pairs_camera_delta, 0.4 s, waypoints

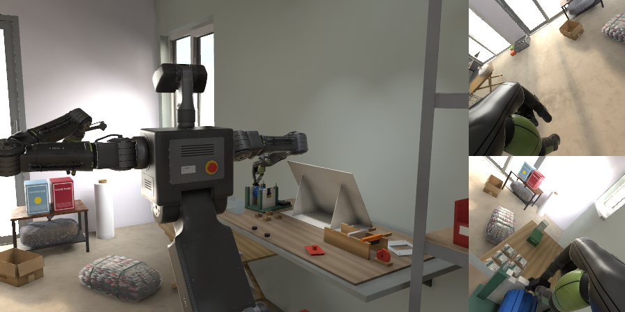R 117 126 2104, -15 94 31, -63 -34 70, 0, tips 15 36 124, 16 57 125, 7 45 63, -10 43 56, -22 42 51. L -607 57 1473, -1 99 14, 78 9 -62, 9, tips 15 -29 124, 15 -64 125, 7 -44 74, -10 -40 66, -22 -39 60. Base. Camera 571, 0 -99 -14

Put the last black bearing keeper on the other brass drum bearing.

R: position x=-4 y=+3 z=+4 rotation rx=-5.7 ry=+0.5 rz=-4.8 grip=-1 thumb thumb_x=+1 thumb_y=+9 thumb_z=-3 index index_x=+1 index_y=-9 index_z=-3 middle middle_x=+0 middle_y=+0 middle_z=+0 ring ring_x=+0 ring_y=+0 ring_z=+0 little little_x=+0 little_y=+0 little_z=+0 | L: position x=+0 y=+0 z=+0 rotation rx=+0.0 ry=+0.0 rz=+0.1 grip=-1 thumb thumb_x=+0 thumb_y=+0 thumb_z=+0 index index_x=+0 index_y=+0 index_z=+0 middle middle_x=+0 middle_y=+0 middle_z=+0 ring ring_x=+0 ring_y=+0 ring_z=+0 little little_x=+0 little_y=-1 little_z=-1 | base forward=+0 left=+0 turn_left=+0.0
